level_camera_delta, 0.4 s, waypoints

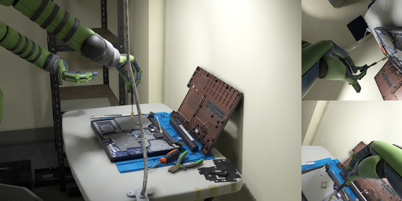R -68 404 1374, 24 93 27, 61 -36 71, 1, tips 17 33 146, 24 48 142, 6 50 141. L -223 397 1513, 98 0 -18, 18 -1 98, 26, tips 15 -20 147, 23 -62 144, 7 -62 144. Camera 597, 0 31 95, 100 0 0

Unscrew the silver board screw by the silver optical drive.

R500505498499479501499t500514499i497490495m500493497 L500500500500500500501t500501500i500500500m500500500
